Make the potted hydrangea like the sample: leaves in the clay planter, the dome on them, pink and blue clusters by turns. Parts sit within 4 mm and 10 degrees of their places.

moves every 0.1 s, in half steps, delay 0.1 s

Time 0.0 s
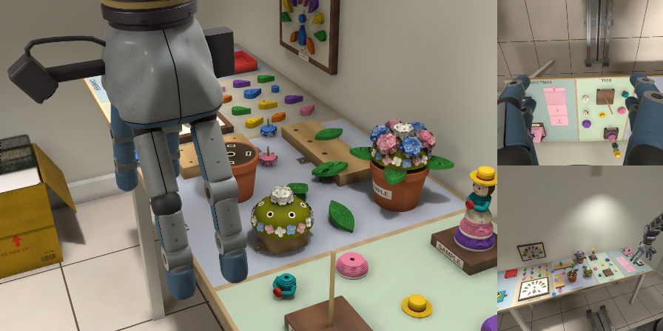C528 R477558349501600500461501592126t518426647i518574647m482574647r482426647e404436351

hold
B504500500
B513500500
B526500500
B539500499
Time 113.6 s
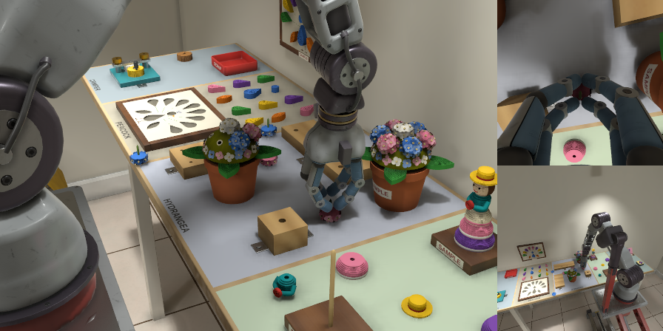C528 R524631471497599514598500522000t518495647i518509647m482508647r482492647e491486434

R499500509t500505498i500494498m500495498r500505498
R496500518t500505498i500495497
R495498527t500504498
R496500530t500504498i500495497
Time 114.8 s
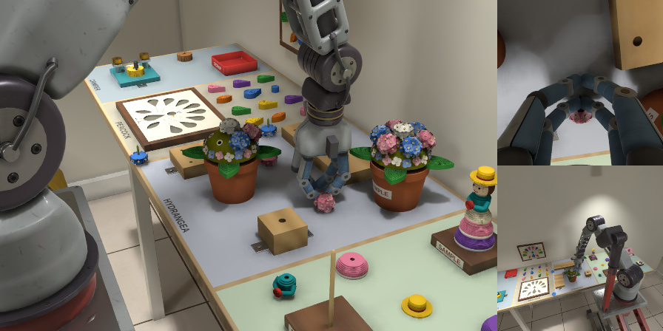C528 R521637485497599513598500522000t518496647i518508647m482506646r482495645e489492443

R499494506m500500499
R500478504m500501499r500499499
R501460503
R504454486
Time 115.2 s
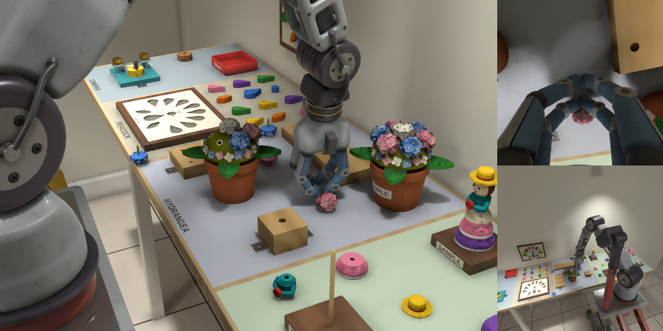C528 R521634486497599514598500522000t518495646i518508647m482507645r482494645e488492444

R509458459
R514472436t500503498m500499500r500501500
R517488426
R516498432i500496498
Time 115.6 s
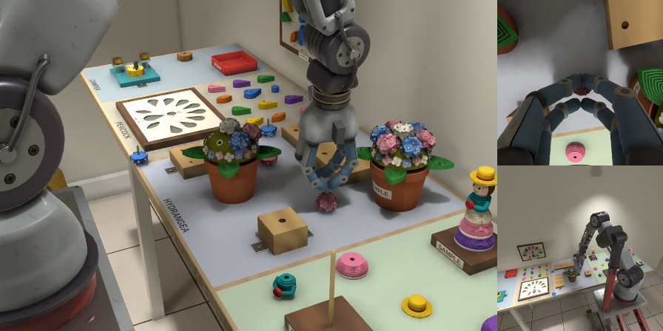C528 R523626476497599514598499522000t518495646i518508647m482508645r482493644e487484437

R512500446t500503499m500498500
R506500466r500502500
R504500486
hold
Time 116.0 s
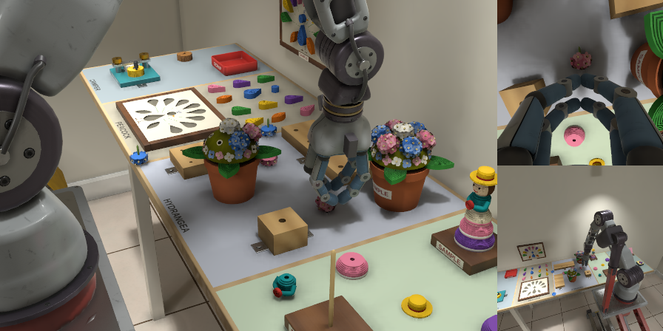C528 R526626466497599514598500522000t518495646i518508646m482507645r482493645e489482430

Rm500498499
Rt500502498r500502499
Rm500497499
Rt500500499i500499499m500499500r500500499
R501502503t500490500i500509500m500509501r500490501
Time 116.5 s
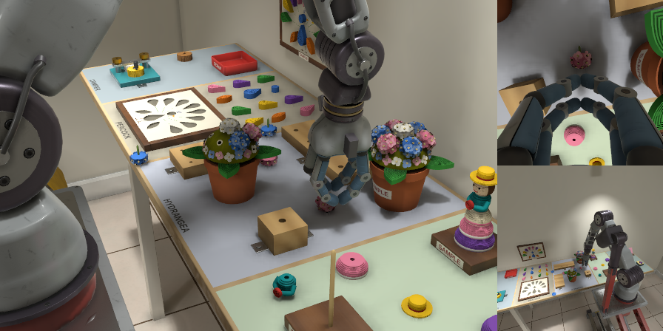C528 R526626466497599514598500522000t518494646i518507646m482507645r482493645e489482430

R500504507t500479501i500519501m500520502r500480502
R500506512499498502500t500477501i500522501m500522501r500478502
R502506513497494501500i500516500
R502508513497492498500t500494500r500492500
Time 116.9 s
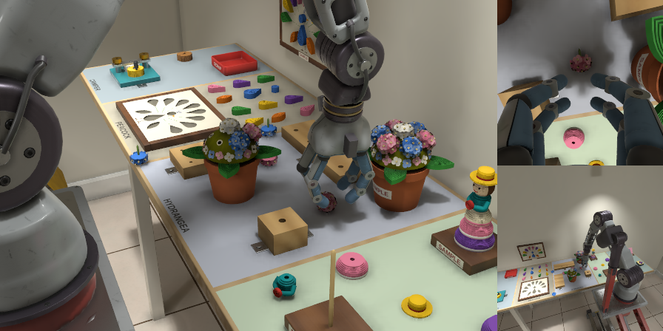C528 R526627468497599513597500523035t518474647i518525647m482525647r482475647e490483431

R500510512495492497500i500502500m500503500
R500510512494492499500
R500510512494492499500r500501500
R501512510496492500500m500499500r500501500
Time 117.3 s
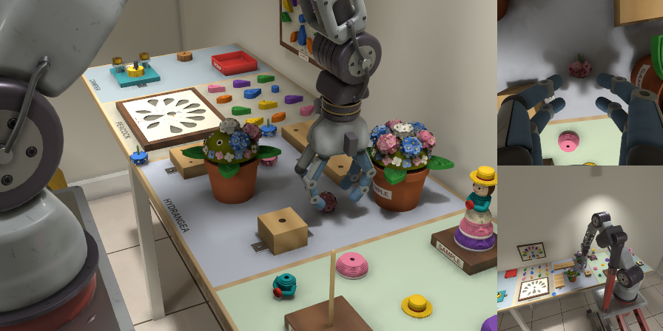C528 R526629471497600509596500529043t518470647i518529647m482530647r482470647e490485434

R500514507496494500500t500501500i500499500
R501516505497494498500
R500518504
R499524502498498499500
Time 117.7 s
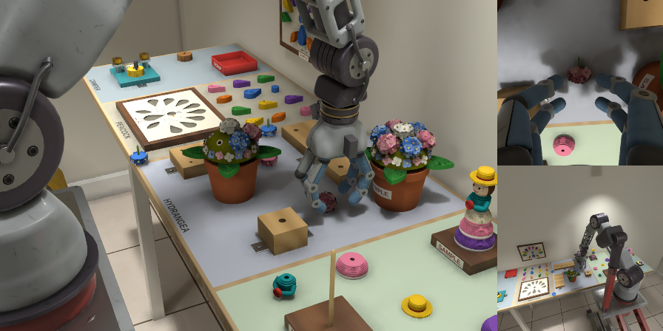C528 R526632472498600506594500534042t518471647i518529647m482529647r482471647e490488437

R500526500
R500522500
R500512500
hold
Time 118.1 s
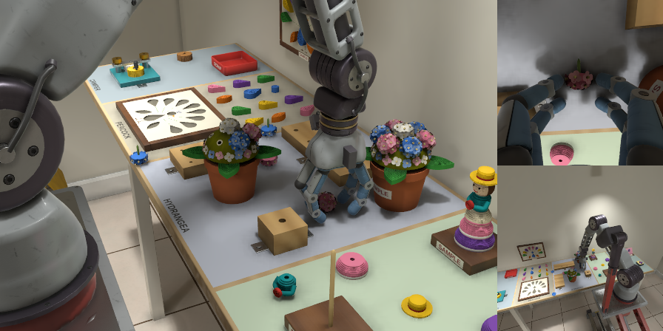C528 R526637472498600505594500534041t518471647i518529647m482529647r482471647e492492439

hold
R500500500
hold
Rt500504500i500496500m500496500r500504500
Rt500505500i500494500m500495500r500505500
Rt500505500m500495500r500505500
Rt500505500i500495500m500495500r500505500
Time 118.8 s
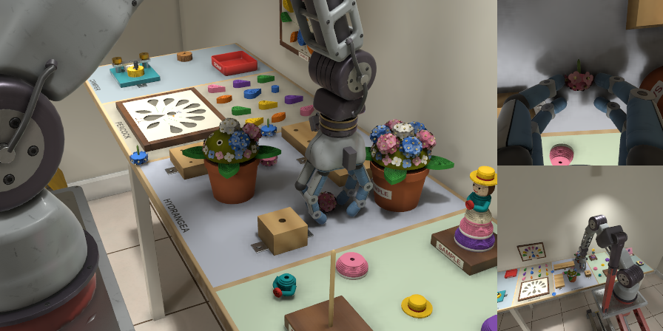C528 R526637472498600505594500534036t518474647i518526647m482526647r482474647e492492440

Rt500503499i500495499m500496499r500505499
Rt500504499i500494498m500495499r500505499
R500498500t500505499i500493498m500495499r500505499
R500494500r500504499
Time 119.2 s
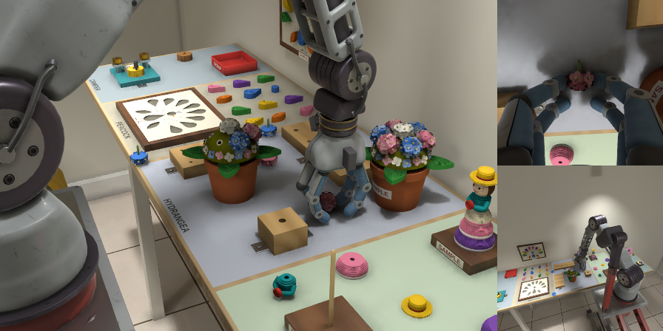C528 R526637472498600505594500534029t518477647i518523647m482521646r482479646e492492440

R495484501
R484470507
R470448510499504502500t500503499i500495499r500499500
R459426513497514505500i500496499m500501500
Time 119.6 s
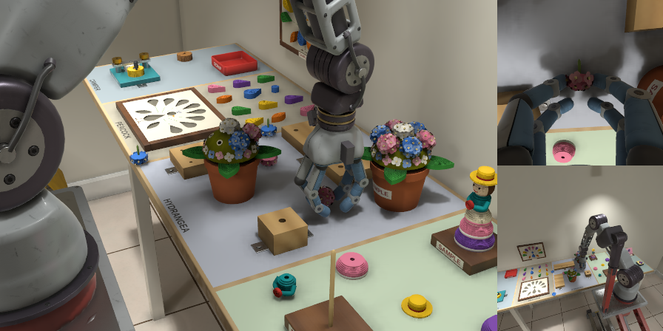C528 R524634473498600505594500534028t518478647i518522647m482518646r482483645e490489439

R453412511494526510500t500502499m500502500r500498500
R452406510488540516500i500497499
R449406506484550518500t500504499i500495499m500501500r500500501
R445410506481556519500i500494499m500499500r500501500
